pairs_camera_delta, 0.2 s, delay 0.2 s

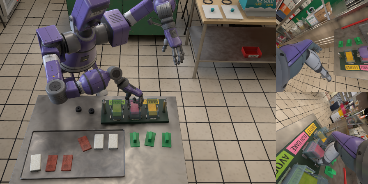R -16 78 1539, -1 92 39, 100 -2 6, 25, tips 15 19 124, 15 73 125, 6 44 69, -10 41 62. L 162 -180 1456, -3 71 70, -50 -62 61, 96, tips 15 12 123, 21 -106 124, 4 -106 125, -13 -107 122. Base. Camera 2019, 3 -71 -70

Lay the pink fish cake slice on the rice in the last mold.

R: position x=+0 y=+10 z=+10 grip=+1 thumb thumb_x=+0 thumb_y=-1 thumb_z=+0 index index_x=+0 index_y=+1 index_z=+0 middle middle_x=+0 middle_y=+0 middle_z=+0 ring ring_x=+0 ring_y=+0 ring_z=+0 | L: position x=+0 y=+0 z=+0 | base forward=+0 left=+0 turn_left=+0.0
